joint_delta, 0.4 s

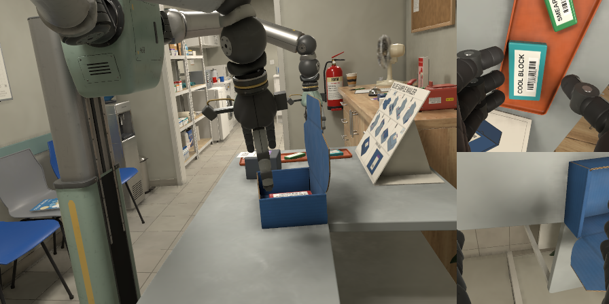R joints 108 73 -117 114 -67 11 34, 456 -336 204, 5 27 -96, -13 96 26, 126, tips 0 -75 145, 23 73 147, 0 74 146, -23 74 147. L joints 98 48 -125 74 -63 12 43, 582 436 118, 0 1 -100, -27 96 1, 52, tips 0 36 145, 23 -34 147, 0 -34 147, -23 -34 147. Torso joints 834. Base. Camera 523 -1057 393, -18 96 -22, 98 16 -10

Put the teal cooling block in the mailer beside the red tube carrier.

R499500500501501499500500t500500500i500500500m500499500r500499500 L434444532371504525448512t500507500i500494500m500494500r500493500 T501 B500500500
